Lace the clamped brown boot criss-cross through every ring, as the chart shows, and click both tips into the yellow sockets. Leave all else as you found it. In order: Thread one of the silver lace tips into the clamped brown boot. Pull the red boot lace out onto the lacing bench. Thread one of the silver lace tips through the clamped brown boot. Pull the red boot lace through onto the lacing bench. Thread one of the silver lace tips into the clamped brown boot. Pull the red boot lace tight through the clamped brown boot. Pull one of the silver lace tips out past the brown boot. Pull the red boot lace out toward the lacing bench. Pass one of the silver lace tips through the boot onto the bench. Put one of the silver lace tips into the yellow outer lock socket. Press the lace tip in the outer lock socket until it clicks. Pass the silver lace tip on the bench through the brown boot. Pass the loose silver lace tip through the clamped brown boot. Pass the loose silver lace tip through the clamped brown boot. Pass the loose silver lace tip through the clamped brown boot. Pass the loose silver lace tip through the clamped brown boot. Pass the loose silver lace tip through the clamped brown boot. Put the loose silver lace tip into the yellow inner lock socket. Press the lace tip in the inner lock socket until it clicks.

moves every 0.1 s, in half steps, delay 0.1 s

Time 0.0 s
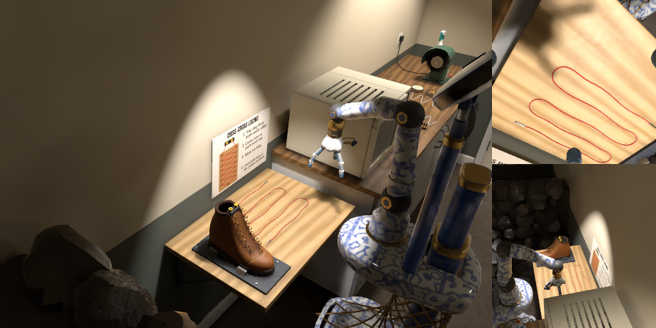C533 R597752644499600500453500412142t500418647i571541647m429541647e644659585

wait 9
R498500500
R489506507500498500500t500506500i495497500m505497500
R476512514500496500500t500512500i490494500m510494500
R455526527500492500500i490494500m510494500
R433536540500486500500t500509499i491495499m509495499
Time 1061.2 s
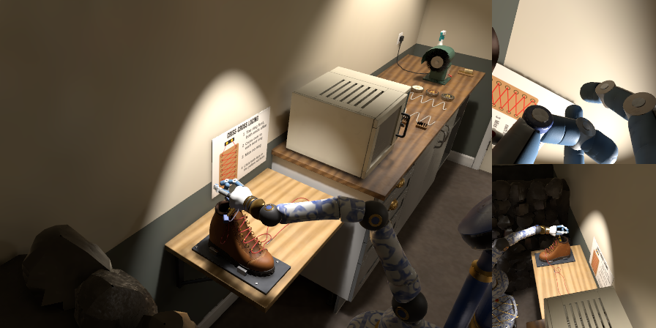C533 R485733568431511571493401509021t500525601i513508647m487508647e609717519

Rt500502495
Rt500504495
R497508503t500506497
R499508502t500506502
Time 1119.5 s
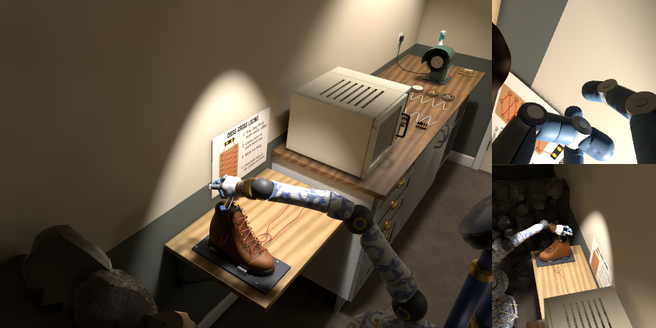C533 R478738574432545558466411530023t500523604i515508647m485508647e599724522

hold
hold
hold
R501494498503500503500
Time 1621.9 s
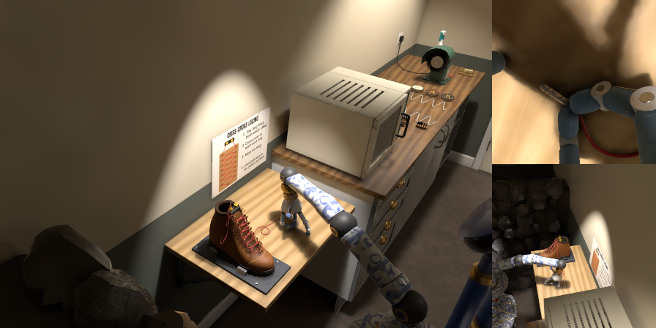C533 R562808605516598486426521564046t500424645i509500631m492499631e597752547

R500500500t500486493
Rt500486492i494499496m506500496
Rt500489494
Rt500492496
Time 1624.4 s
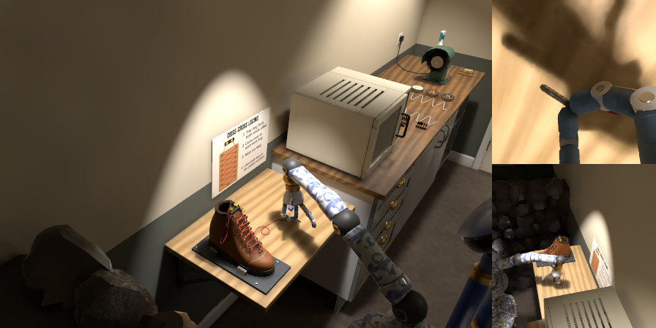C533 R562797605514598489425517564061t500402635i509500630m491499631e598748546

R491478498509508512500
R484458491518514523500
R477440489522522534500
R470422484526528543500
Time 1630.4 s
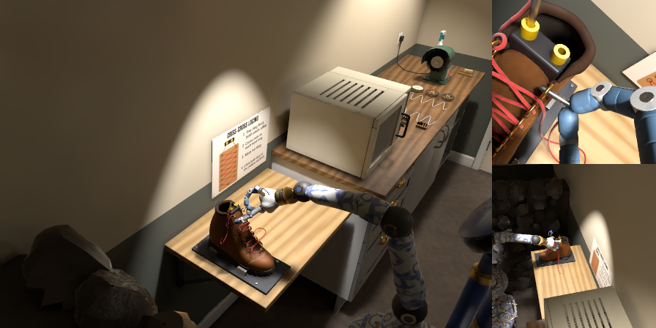C533 R508754569422555530536499593061t500402635i509500630m492499630e621708501

hold
R500500498
hold
hold
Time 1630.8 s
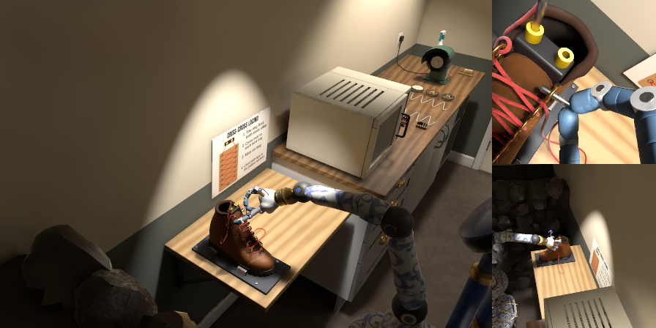C533 R508754568422555530536499593061t500402635i509500630m492499630e621708501

hold
R500500498
R497500497
R494500493
R494502491
R496502491
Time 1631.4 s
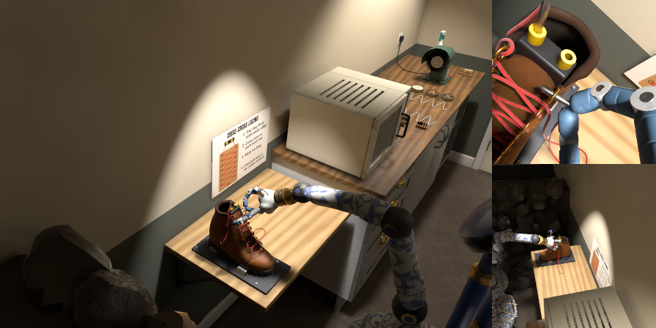C533 R507754568422555530536499593061t500402635i509500630m492499630e621708501

R496502493500502500500
R496502493
hold
hold
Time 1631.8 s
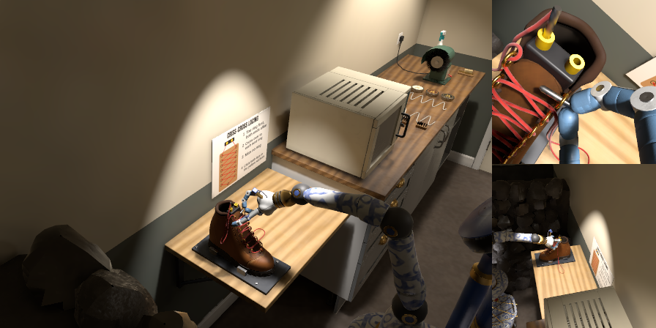C533 R506754566422555531537499593061t500402635i509500630m492499630e620708500

hold
hold
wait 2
R498500499498496500500t500514508i531521516m468522516
R498500499495490503500t500535513i552534515m448534515
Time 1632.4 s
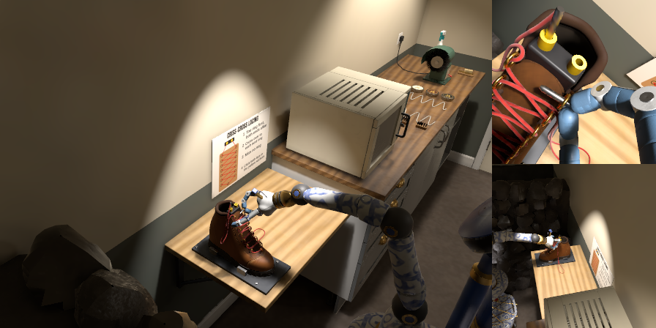C533 R506754566422555531536499593061t500402635i509500631m491499630e620708500

R500500500495488503500t500535511i557538510m442539510
R502498500493488506500t500518504i533522501m467522501
R503496497493488506500t500499500i514509499m486510499
R506494501493488506500t500488500i507504501m493504501
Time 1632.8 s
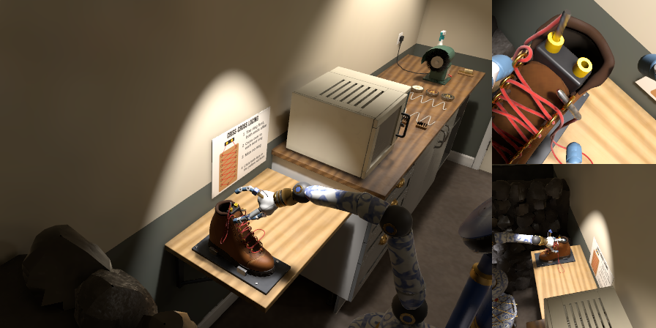C533 R506755565418554522529504596124t500433647i561536645m438536645e621708502

R510492498495490503500t500489500
R511492495497494503500
R515488494t500499499
R519488494500498500500t500501500
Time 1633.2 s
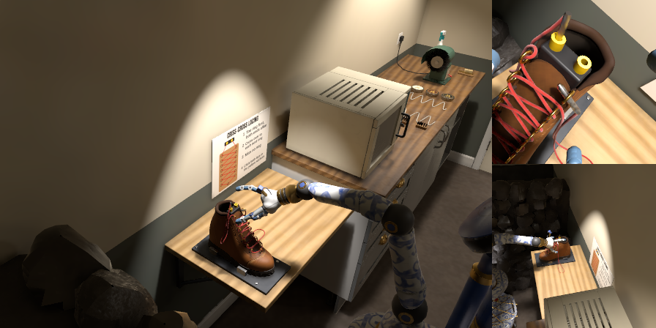C533 R508753564416552516523508597141t500421647i567539646m432539646e623708504

R519490495502492501500
R516492496505486505500
R512494499510484508500
R509498502511484510500
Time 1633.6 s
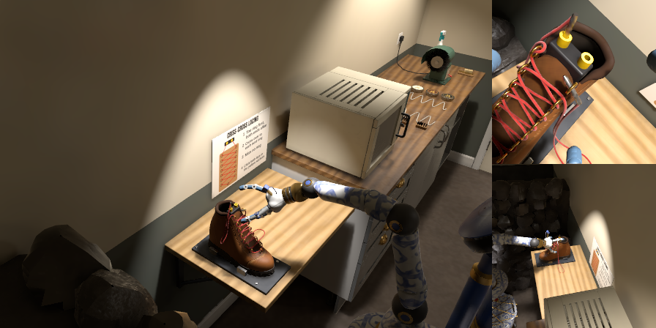C533 R512751563414550512517506598140t500422647i567539647m432539647e626706503

R507498503511482510500
R507500503511482510500
R508500500512482509500
R508500500513480511500
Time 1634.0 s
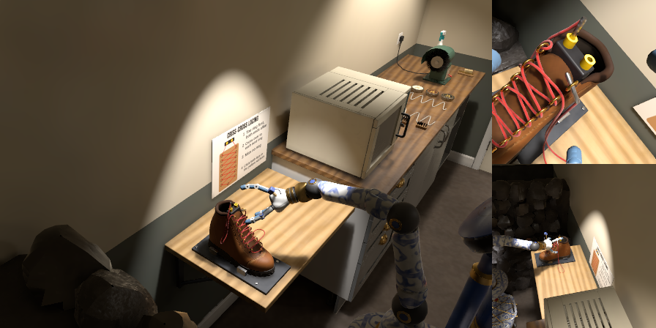C533 R513750563410543505504498600140t500422647i567539647m432539647e627707505

R506500501513480513500
R509500502513482513500
R509500502514484515500
R509500502514484515500
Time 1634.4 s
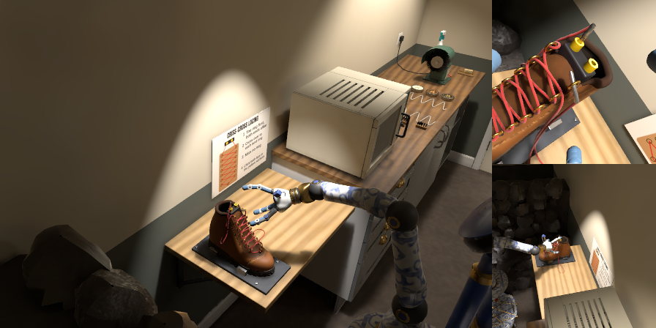C533 R515750563406534496492488599140t500422647i567539647m432539647e627707508

R507500503516484515500
R509500502516484515500
R509500502514486515500
R506500501512488516500
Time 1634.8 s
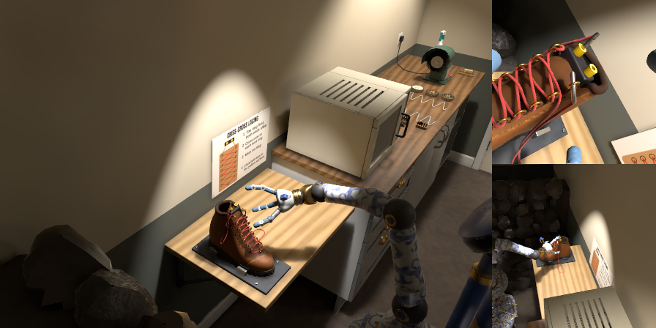C533 R516750563404524489483476595140t500422647i567539647m432539647e626708511

R506500501511488514500
R506500501511490514500
R504500501511492512500
R504500501509494510500
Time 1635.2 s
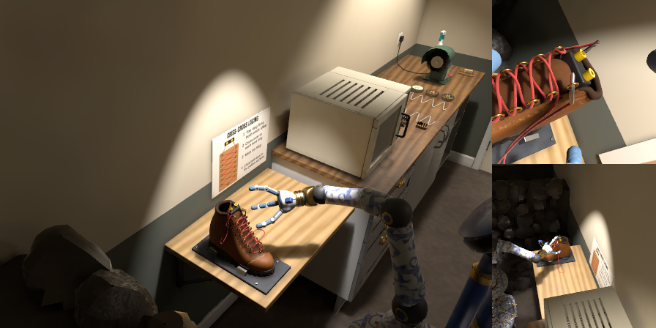C533 R518750564403516484479466592140t500422647i567539647m432539647e625709514

R502500500506496507500
hold
R500500500
hold
Rt500500499i497498500m502499500
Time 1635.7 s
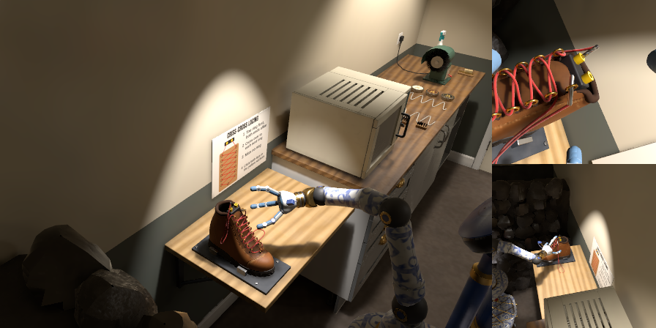C533 R518749563402513482478462590140t500422647i567539647m432539647e624710515

Rt500512503i490494503m510494503
Rt500514504i490494503m510494503
Rt500514504i490494503m510494503
Rt500515503i490494502m510494502
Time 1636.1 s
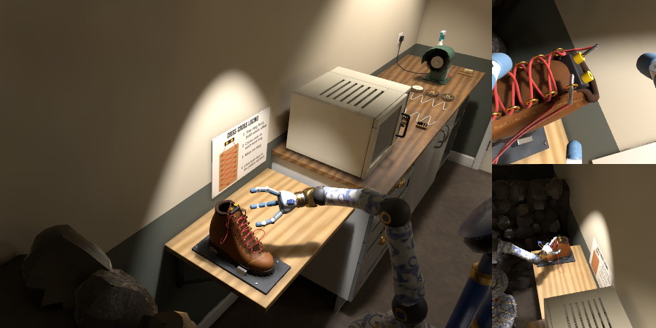C533 R518750564402513482478462590120t500433650i559534649m440534649e624710515

Rt500515502i490494501m510494501
Rt500515501i490494501m510494501
Rt500515501i490494501m510494501
Rt500515499i490494500m510494500
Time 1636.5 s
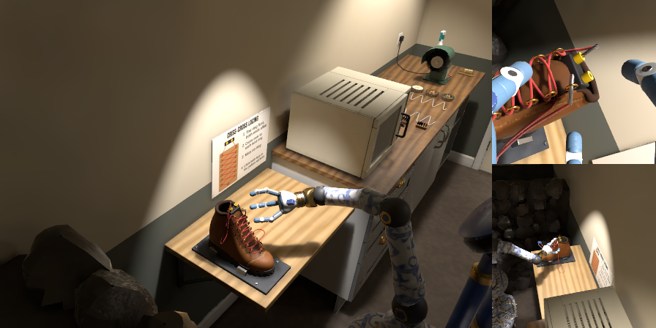C533 R518750564402513482478462590092t500450652i548528650m451528650e624710515

Rt500515499i490494500m510494500
Rt500516498i490494500m510494500
Rt500516497i490494499m510494499
Rt500515496i490494499m508495499
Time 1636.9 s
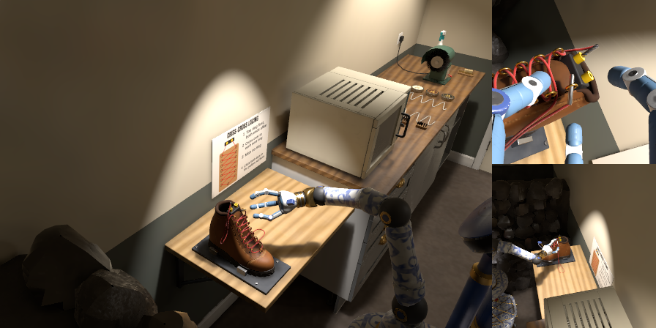C533 R518750564402513482478462590062t500469651i537521651m463521651e624710515

Rt500513496i499499498m502499498
Ri492495499m504498499
Ri492496499m504498498
Ri493496500m505497498
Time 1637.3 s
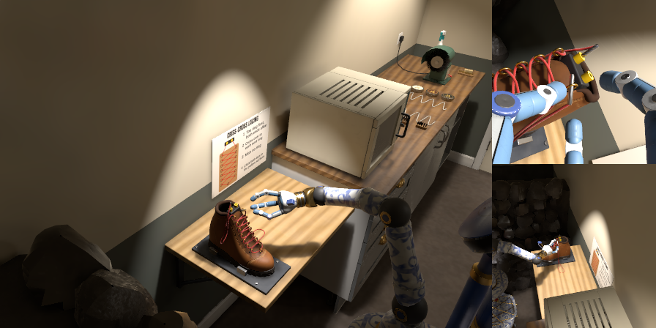C533 R518750564402513482478462590041t500484647i529516649m469518649e624710515

Ri493496499
Ri493496498m503499498
Ri493496498m502499499
Ri493496498
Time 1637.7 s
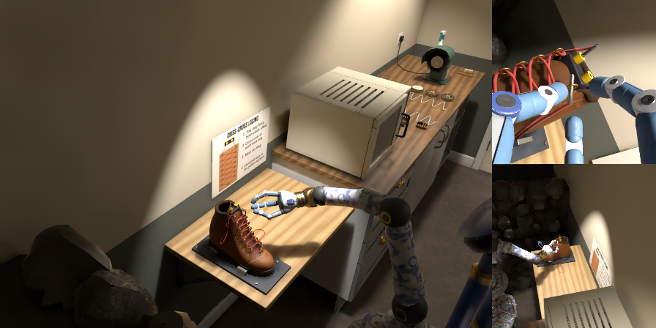C533 R518750564402513482478462590030t500484646i520511648m473515647e624710515

Ri494497499
hold
hold
R492504500
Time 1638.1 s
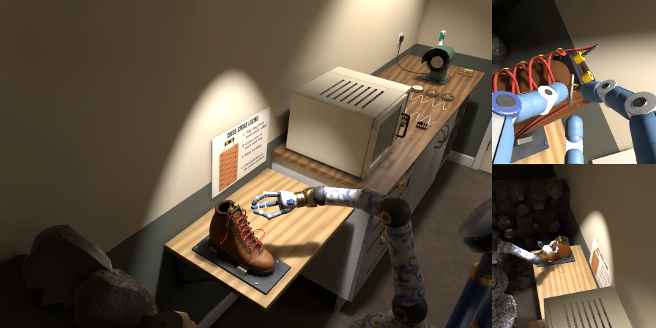C533 R518750564402513482478462590025t500485646i514508647m474515646e624710515

R484510500500498500500
R479514499
R477512499
R479510499
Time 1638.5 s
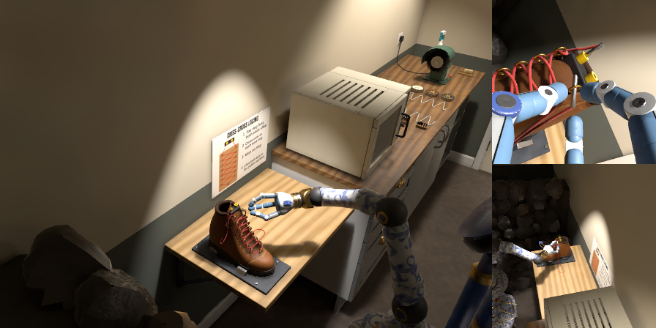C533 R515752563403513481477462590025t500485646i513508647m474515646e622711517

R481508498
R489500496501498498500
R495496495505496495500
R499494496512494489500
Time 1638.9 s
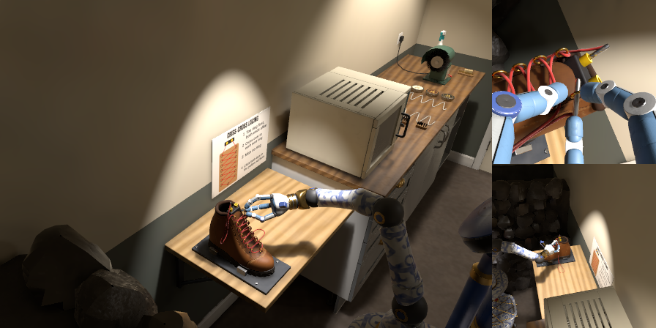C533 R511753563403514480476461589025t500485646i513508647m474515646e620712518

R497492497517496486500
R497492495517500484500
R497494495513504487500
R500498498508504492500
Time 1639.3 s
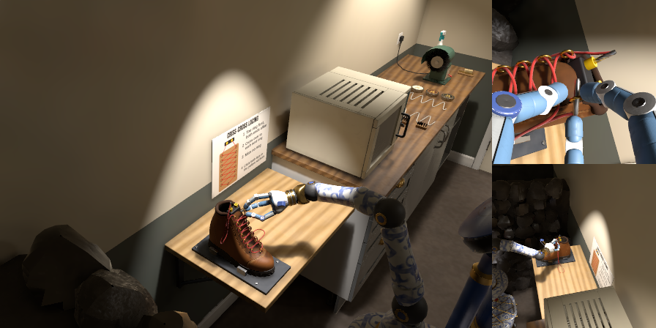C533 R511752562405525480471455584025t500485646i513508647m474515646e621712516

hold
hold
hold
R500498500
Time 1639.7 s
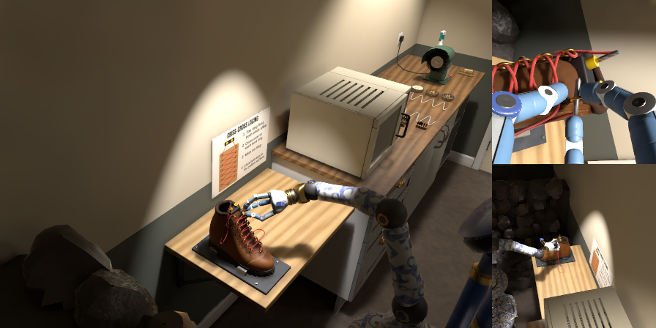C533 R511752562406528482471453583025t500485646i513508647m474515646e621711514

hold
R500498500501504498500
R498500499503506495500
R497498497504510493500
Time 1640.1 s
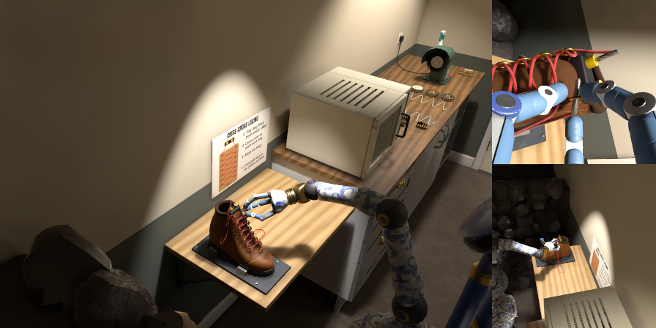C533 R511752562406529484471453583025t500485646i513508647m474515646e621711514

R495500497506512492500
R497498495506514492500
R495498497506514492500
R495498497506514492500
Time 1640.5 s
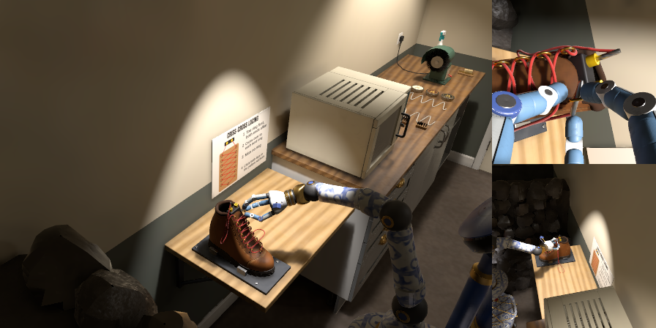C533 R510752561406535493476451584025t500485646i513508647m474515646e623709510

R495498497506514492500
R497500497506514490500
R497498497506514490500
R495500497508514490500
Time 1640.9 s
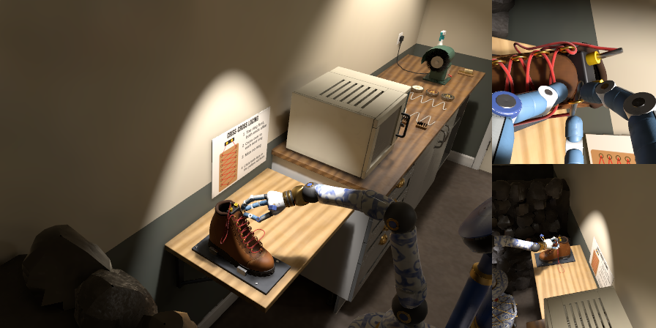C533 R509752561409540504481449584025t500485646i513508647m474515646e625707506

R495498497508514492500
R495498497506512492500
R498500499505510495500
R498500500503506497500
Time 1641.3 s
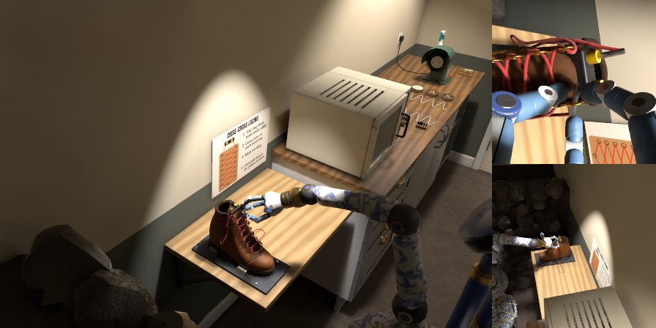C533 R508752561412545515486445583025t500485646i513508647m474515646e626706503

hold
hold
hold
R500500500500504500500
R498498500498508500500
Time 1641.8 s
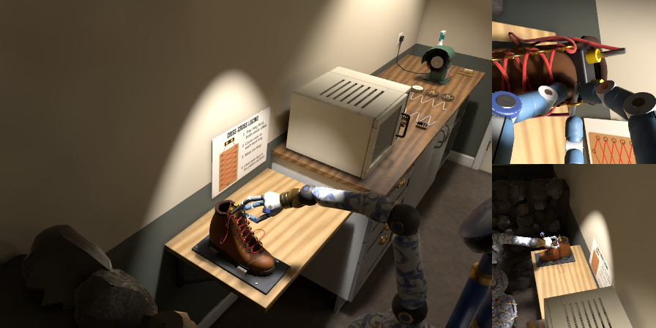C533 R508752561412545517487445582025t500485646i513508647m474515646e626706502

R498498500498510500500
R498498499498510499500
R498500500499510496500
R496500501501510496500
